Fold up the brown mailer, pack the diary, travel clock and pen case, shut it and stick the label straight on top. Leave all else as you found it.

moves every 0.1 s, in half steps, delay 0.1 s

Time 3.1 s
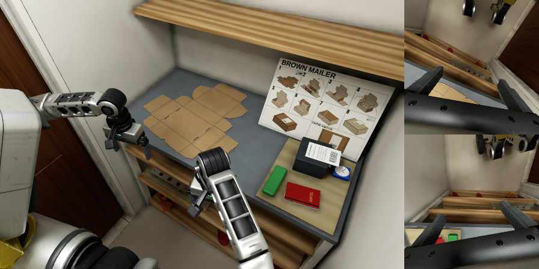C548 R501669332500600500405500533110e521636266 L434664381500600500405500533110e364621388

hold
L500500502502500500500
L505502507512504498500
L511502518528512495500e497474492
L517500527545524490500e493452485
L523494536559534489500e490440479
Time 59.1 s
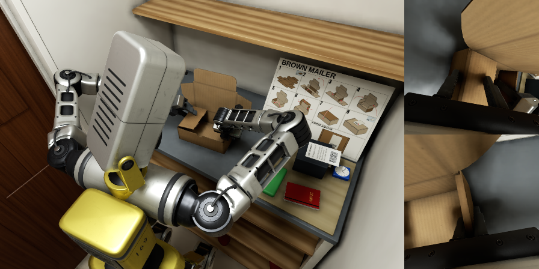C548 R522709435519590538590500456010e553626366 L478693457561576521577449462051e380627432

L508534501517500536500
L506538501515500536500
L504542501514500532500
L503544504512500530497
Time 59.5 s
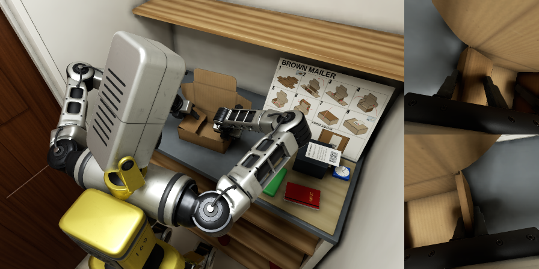C548 R522709435519590538590500456010e553626366 L479697457538587533588478457051e393622433

L499542504511500524500e555500500
L493536507508500519489e538500499
L489524508
L491514508501500504490
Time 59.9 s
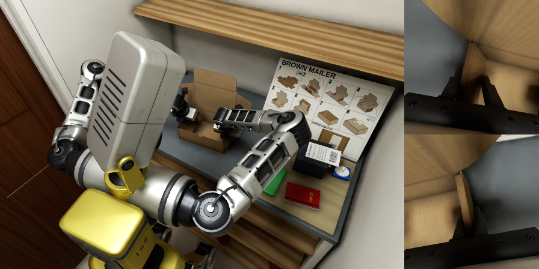C548 R522709435519590538590500456010e553626366 L479704457522589541590499456040e404621433

L488506510500500502490
L489502508498500500490
L489500508498500500490
L493500507500500500490
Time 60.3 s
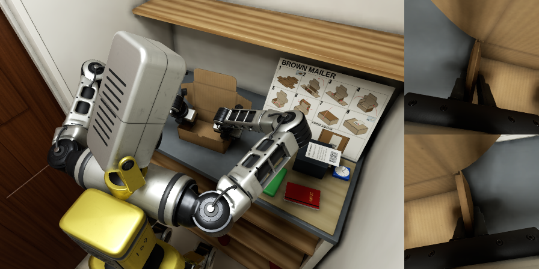C548 R522709435519590538590500456010e553626366 L476706458521589541590500456021e402622433

L495500507500498502490
L499500506500498500493
L501500506500500500493
L503500504500500500495
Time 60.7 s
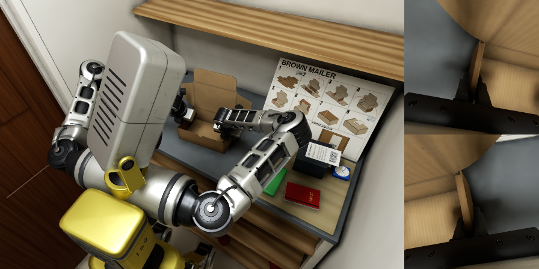C548 R522709435519590538590500456010e553626366 L475706459520589541590500456011e401622433

L503500504500500500495
L503500504500500500506
hold
L501500504500500500494
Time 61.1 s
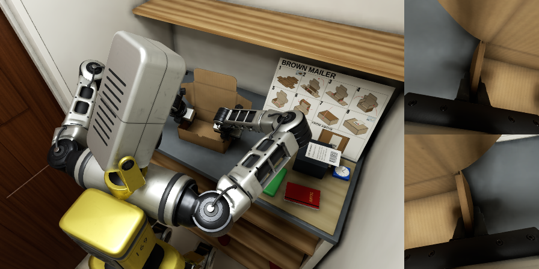C548 R522709435519590538590500456010e553626366 L475705459520589541590500456015e401622433

hold
hold
hold
L502502502500500500497
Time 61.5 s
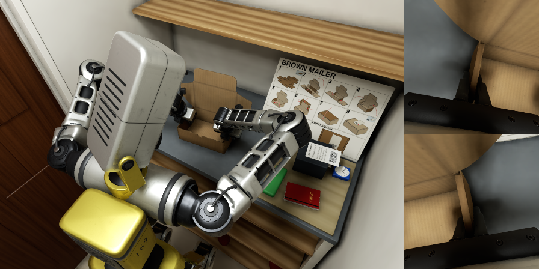C548 R522709435519590538590500456010e553626366 L475705459520589541590500456011e401622433

hold
L502502502
hold
hold
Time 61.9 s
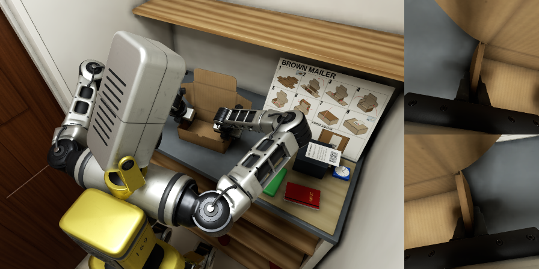C548 R522709435519590538590500456010e553626366 L475705459520589541590500456009e401622433

hold
hold
hold
L502502502500500500496
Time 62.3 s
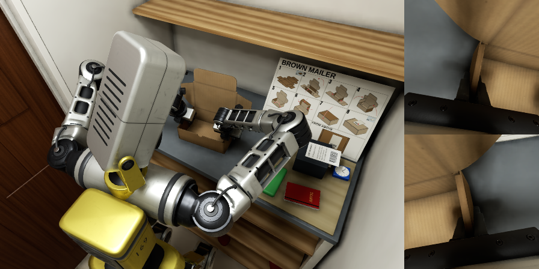C548 R522709435519590538590500456010e553626366 L475705459520589541590500456009e401622433

L502502502500500500509
L504502501500500498490
L502502502500500498497
L504504501
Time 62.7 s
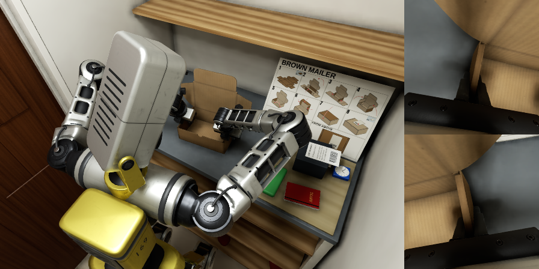C548 R522709435519590538590500456010e553626366 L475705459520589541590500456009e401622433

L504510501
L504512501
L502512502500498500504
R502502502500500500500 L502502502500500500500
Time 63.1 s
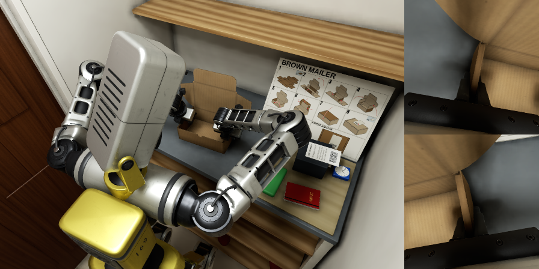C548 R522709435519590538590500456010e553626366 L475706459520589541590500456013e401622434

L499498504500500500496
L499498504500500500500
R500502502
hold
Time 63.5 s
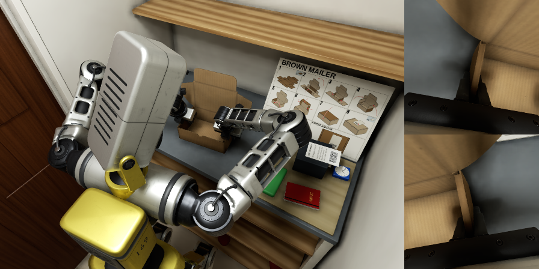C548 R522708435518591537590500456010e553626366 L475706460520589541590500456010e401622434

hold
hold
L500500500
L500500500500500500505
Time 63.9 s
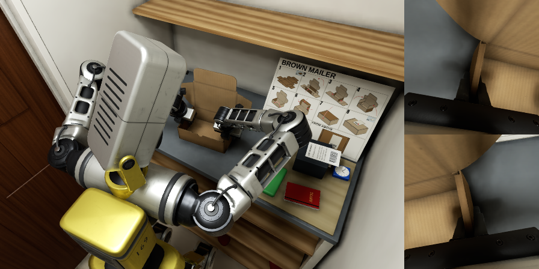C548 R522708436518591537590500456010e553626366 L475706460520589541590500456010e401622434

L500498500
L498498500500498500493
L498500500500498502494
hold
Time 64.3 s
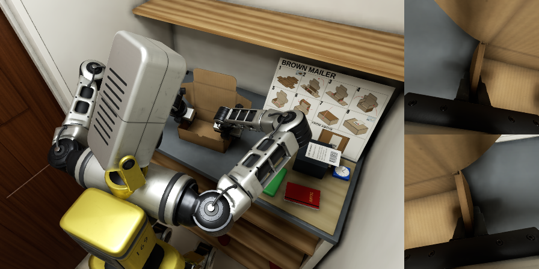C548 R522708436518591538590500456010e553626366 L475705459520589541590500456010e401622434

L500500500500500500500
L500506500
L500514500
L500520500
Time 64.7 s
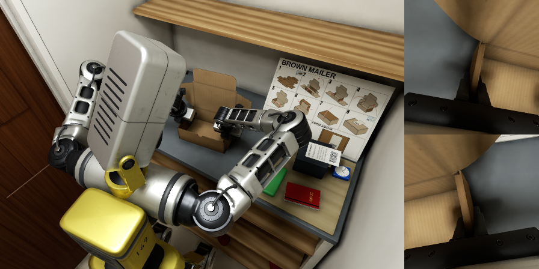C548 R522708436518591538590500456010e553626366 L475706459520589541590500456010e401622434

L500526500
L500530500
L500534500
L500538500e499528506
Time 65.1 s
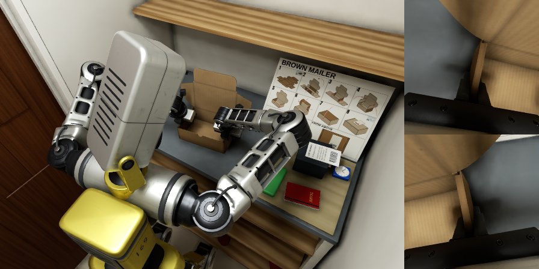C548 R522708435518591537590500456010e553626366 L475707459520589541590500457009e401623434

L500540500e501538508
L500538500e497532507
L500536502
hold
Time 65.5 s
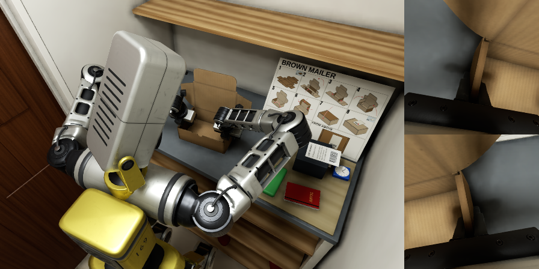C548 R522708435518591537590500456010e553626366 L475708459519590539590500457010e401626435

hold
L501538504
L501540504
hold
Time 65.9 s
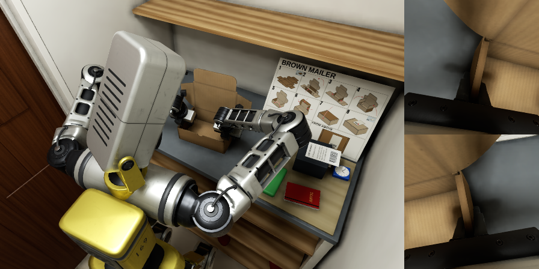C548 R522708435518591537590500456010e553626366 L475709459519590539590500457010e401626435

hold
hold
L501538506
L501528506
L501520506
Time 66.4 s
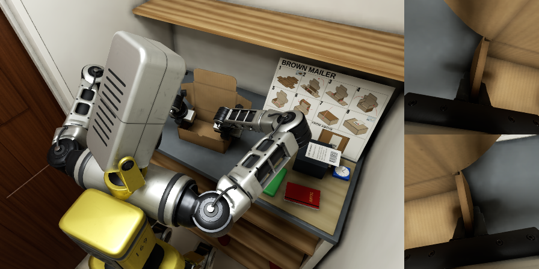C548 R522708435519591537590500456010e553626366 L475709459518591538590500457010e401626435

L503516506
hold
hold
R503504508506498497514 L503508506508500497514
R506500511509498496516 L503498506508500497516
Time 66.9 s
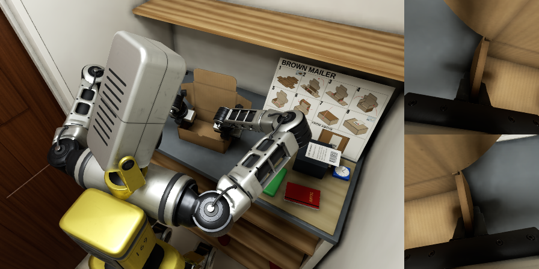C548 R522708435519591538590500456015e553626366 L475709459518591538590500457010e401626435

R508488509 L503484506
R507472507506500497504 L501466504506500497504
R503446504 L500432502
R500428500 L498404500502502502506e481448485
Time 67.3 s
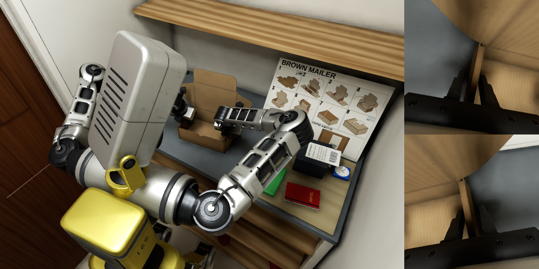C548 R523704437520589542590500456030e554624365 L475703460519590540590500457030e399625434

R500420498 L486398499500518510500e472444481
R501424496498500500500 L467404498497534519500
R503436483489500506500e504466477 L449410497495552527500
R506452466479500510500 L436416497494566534500
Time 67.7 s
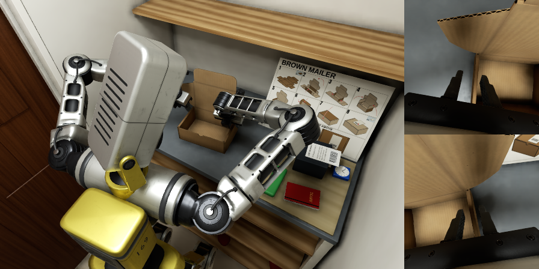C548 R523688436520589541590500456030e555617360 L470682459518591536581508442036e393614431

R510470455474500513500 L433418498492574534500
R512486453470500514500 L430420497490576532500
R510492453470500514500 L430420497487576529500
R509494452470500514500 L434424496486572525500
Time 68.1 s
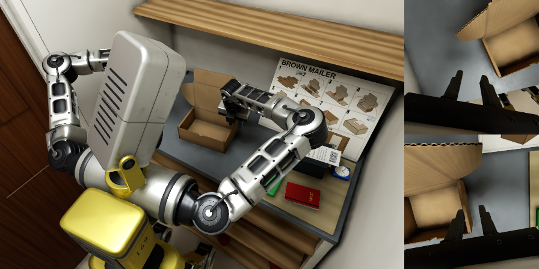C548 R525682426511597523590500456030e557614355 L456664459511597523536518408036e381610427

R509494450470500514500 L459452497491546516500
R510492455472500513500
R507496472481500508500
L500502502
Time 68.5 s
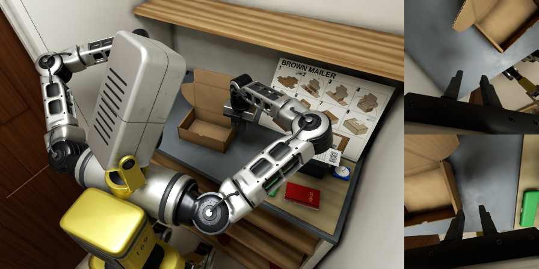C548 R527680417501600503590501456030e560615352 L449655458508599515508515401036e377609425

L498502500500500500500
hold
B500500499
B496500491
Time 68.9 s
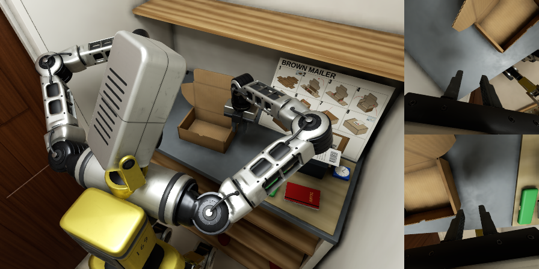C548 R527680416501600501590500456030e560615352 L448656458508599515508515401036e377609425

B490500475
R502500498 L502498498 B483501458
R503498495 L504498497 B478501444
B474501436
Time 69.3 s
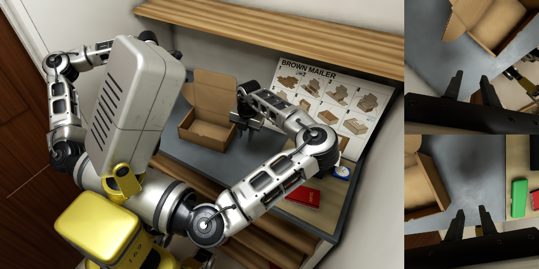C548 R532680404501600501586500448030e559615341 L458656453509599515499515401036e382609426

L502500500 B473502433
B474502436
B478501444
B483501457
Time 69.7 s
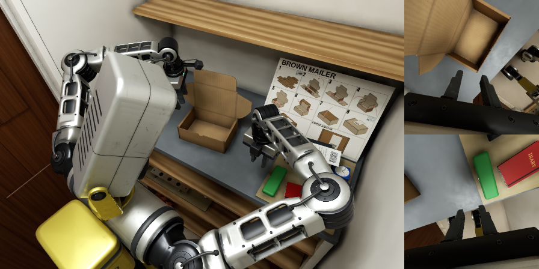C548 R540680375501600501574500433030e554615308 L477655438511599513480515403036e397609426

B490500473
R498502502 L496502503
R499502504 L496502503
hold
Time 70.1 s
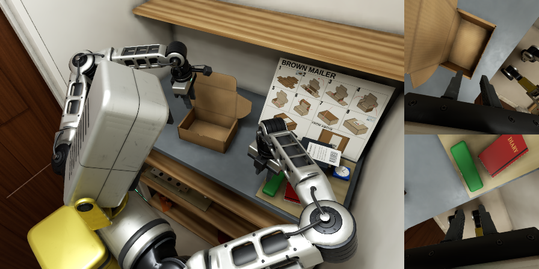C548 R541680366501600501569500428030e550615294 L482656432512599512473515405036e404609426

hold
hold
hold
hold
R538502497500534500540
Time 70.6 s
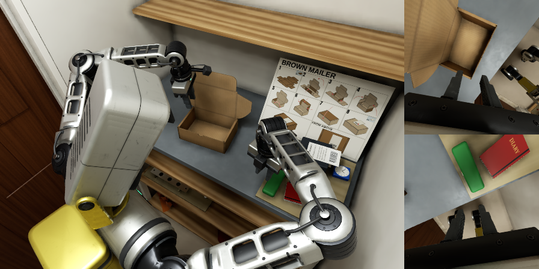C548 R541680366501600501570500428030e550615295 L482656433512599512474515405036e403609426

R578504494500570500540
R596506491500584502540
R594506491500582502527
R594506491498582500500
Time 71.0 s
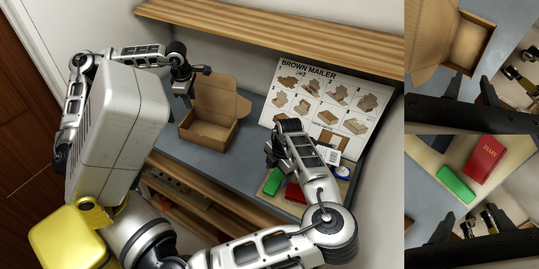C548 R554681365501600501536500407078e551616293 L482656433512599512474515405036e403609426

R592510493498582500500
R580526493500572500500
R562546495500556500500e503520514
R536564497500532498500
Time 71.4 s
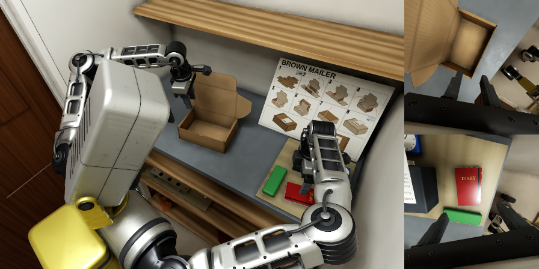C548 R573684363500600500478499403097e552620295 L482656433512599512474515405036e403609426

R514568499500512498500
R504546499
R500516500502500500500
hold
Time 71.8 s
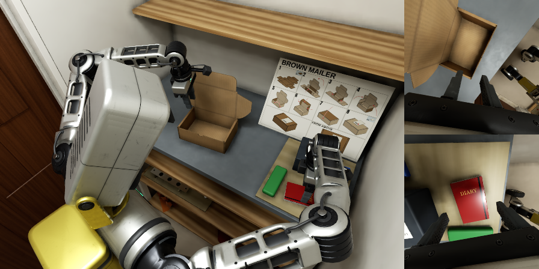C548 R578696362500600499463499407097e553625297 L482656433512599512474515405036e403609426

hold
hold
hold
R502528500
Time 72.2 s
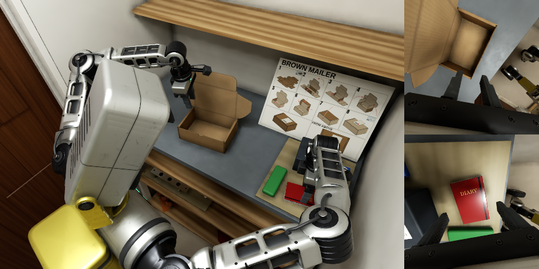C548 R578696363500600500463500407097e553625297 L482656433512599512474515405036e403609426

R504556499
R504564499
R502552500500498500500
R500530498
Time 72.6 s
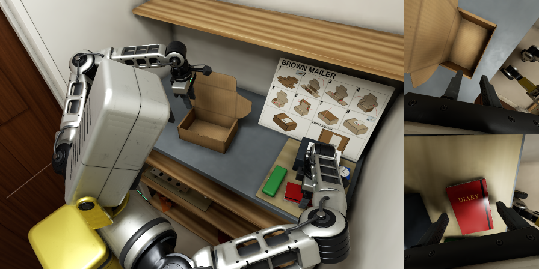C548 R579706362500600500463500407097e553629298 L482656433512599512474515405036e403609426

hold
hold
R500500500500500500460
R500500500500500500460
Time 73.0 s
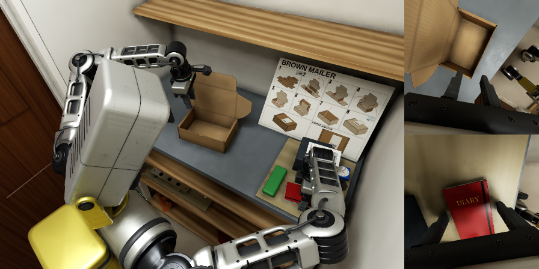C548 R578709362500600500464500407096e554631298 L482656433512599512474515405036e403609426

R500500500500500500460
R500500500500500500490
R500494500500500500490
R500468500500500500490
R500440502
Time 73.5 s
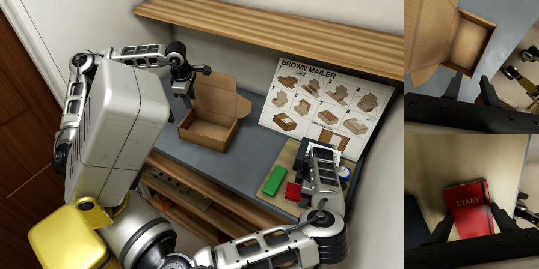C548 R578709362500600500464500407074e554631298 L482656433512599512474515405036e403609426

R500422502
R500420500
R500418500
R500422500
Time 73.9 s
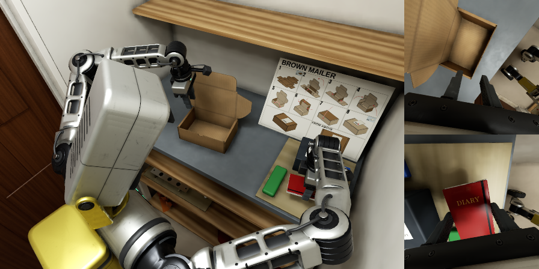C548 R579694362500600500464500407074e553625296 L482656433512599512474515405036e403609426

R498450500
Re494484503
R500500500
hold
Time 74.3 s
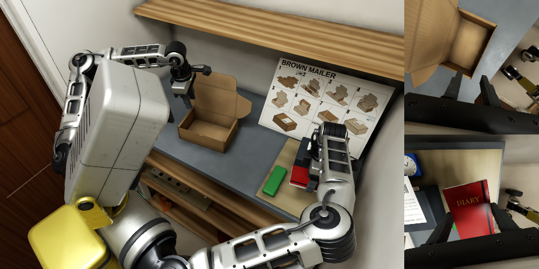C548 R578683362500600500464500407074e552620296 L482656433512599512474515405036e403609426

B501500501
B504500510
B510500525
R501500504 L498502502 B517501542
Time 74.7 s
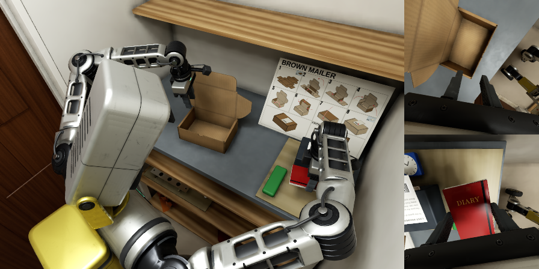C548 R578683364500600500465500406074e552619298 L481655433512599512474515404036e403609426

B523501555
R499500504 B526501563
L498500500 B527502566
B525502564
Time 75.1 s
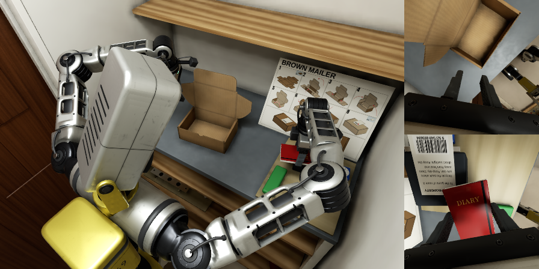C548 R574683393500600500479500402074e558619323 L468656446510599514489515402036e391609427

B522501556
B517500543
B511500526
R502500498 L502498500
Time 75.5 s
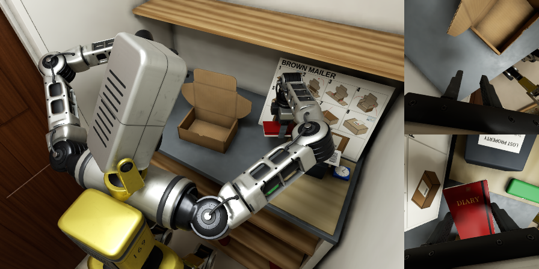C548 R565683423500600500496500400074e561619351 L451656458508599515506515401036e378609425

R501498496 L502498500
hold
hold
hold
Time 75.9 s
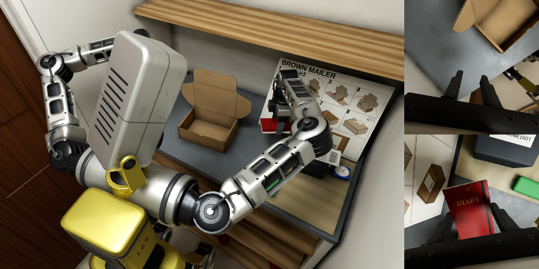C548 R564683425500600500498500400074e561619353 L449655458508599515507515401036e378609425

R458498491500510500500
R417496481500520500500
R398494478500524500500
R399494482500524500500
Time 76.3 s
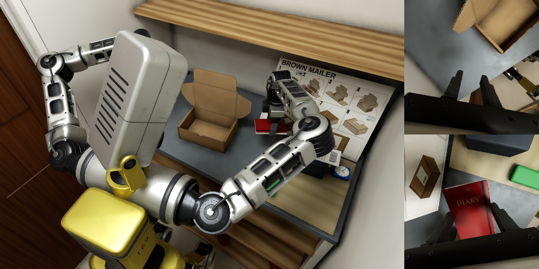C548 R555683423500600500491500400074e561617352 L449656459508599515507515401036e378609425

R399498490498522500500
R397500503498520502500
R400502518500518502500
R404504532500516500500
